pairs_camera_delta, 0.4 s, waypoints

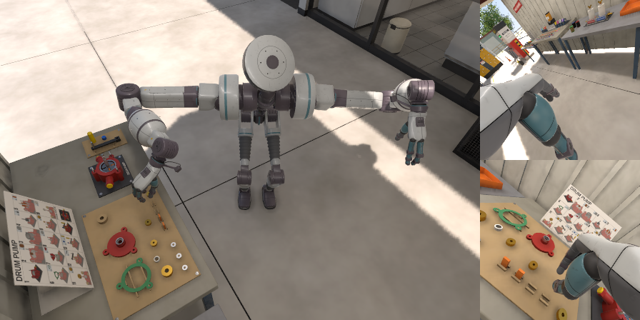R -415 164 1365, -14 70 70, -75 39 -53, 5, tips 21 40 153, 24 76 155, 9 55 93. L 710 -47 1327, 0 66 75, -2 -75 66, 119, tips 21 14 152, 30 -130 154, 6 -130 154. Base. Camera 1230, 0 -66 -75

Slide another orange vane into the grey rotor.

R: position x=+52 y=+49 z=-23 rotation rx=-1.2 ry=+13.2 rz=+8.4 thumb thumb_x=+0 thumb_y=+0 thumb_z=+1 index index_x=+0 index_y=+0 index_z=+0 middle middle_x=+0 middle_y=+0 middle_z=+0 | L: position x=+0 y=+0 z=+0 rotation rx=+0.0 ry=+0.0 rz=+0.1 | base forward=+0 left=+0 turn_left=+0.0
